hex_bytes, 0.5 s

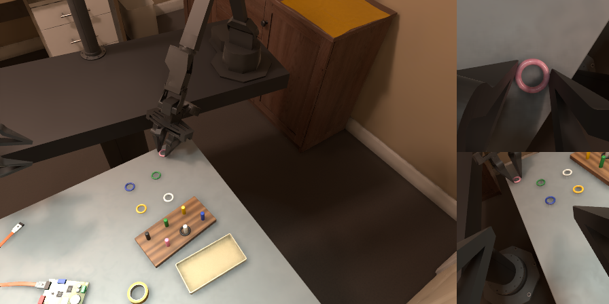R -437 579 458, 81 51 29, 36 -4 -93, 66. L -171 749 612, -23 92 -30, -78 0 62, 27. Camera 761, 2 77 63, 100 -3 0

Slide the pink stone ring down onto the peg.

80080080080080080000082D7E07A180C7FB7EBA6E
